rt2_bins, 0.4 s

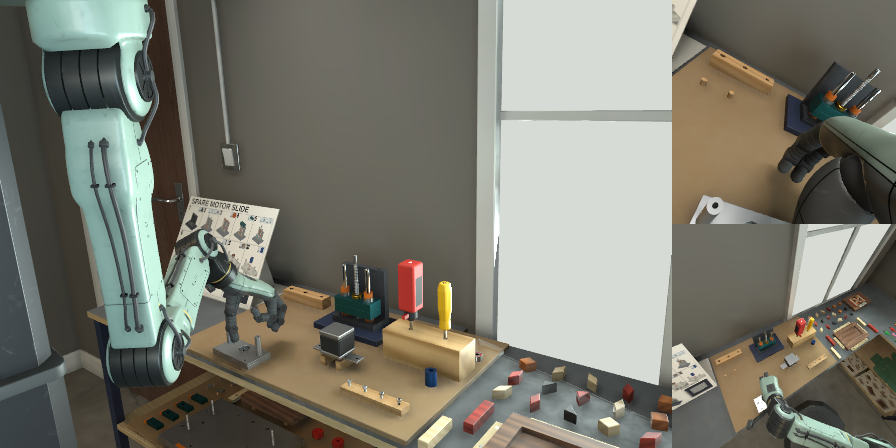R 449 257 73, 1 4 -100, 99 -16 0, 78, tips 19 8 149, 30 105 150, 8 105 150, -13 48 80. Base. Camera -233 -786 641, 66 71 -26, 72 -69 -6

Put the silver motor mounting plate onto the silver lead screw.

0 105 134 124 119 128 170 82 128 128 128 128 128 128 128 128 128 128 128 128 128 128 128
